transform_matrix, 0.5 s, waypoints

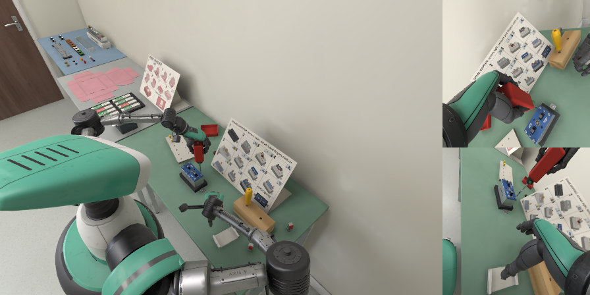R 336 11 133, 1 0 -100, 62 78 1, 96, tips 15 -12 123, 21 106 124, 4 106 125, -13 107 122, -28 104 102. L 444 226 251, 0 0 -100, -88 47 0, 36, tips 11 -21 124, 22 -70 126, 5 -72 125, -13 -61 120, -28 -66 109. Base. Camera 26 -442 1036, 45 55 -70, 77 -64 -1
right matrix: -0.781 0.625 0.008 0.336 0.625 0.781 0.001 0.011 -0.005 0.006 -1.000 0.133; gripper: 0.096; thumb: 0.015 -0.012 0.123; index: 0.021 0.106 0.124; middle: 0.004 0.106 0.125; ring: -0.013 0.107 0.122; little: -0.028 0.104 0.102
left matrix: -0.472 -0.882 -0.003 0.444 -0.882 0.472 0.001 0.226 0.000 0.004 -1.000 0.251; gripper: 0.036; thumb: 0.011 -0.021 0.124; index: 0.022 -0.070 0.126; middle: 0.005 -0.072 0.125; ring: -0.013 -0.061 0.120; little: -0.028 -0.066 0.109
base: 0.000 0.000 0.000

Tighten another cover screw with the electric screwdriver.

right matrix: -0.781 0.625 0.008 0.336 0.625 0.781 0.001 0.011 -0.006 0.006 -1.000 0.133
left matrix: -0.315 -0.949 -0.001 0.444 -0.949 0.315 0.003 0.226 -0.002 0.002 -1.000 0.256; gripper: 0.020; thumb: 0.020 -0.062 0.109; index: 0.020 -0.046 0.118; middle: 0.005 -0.056 0.120; ring: -0.013 -0.062 0.120; little: -0.027 -0.066 0.109
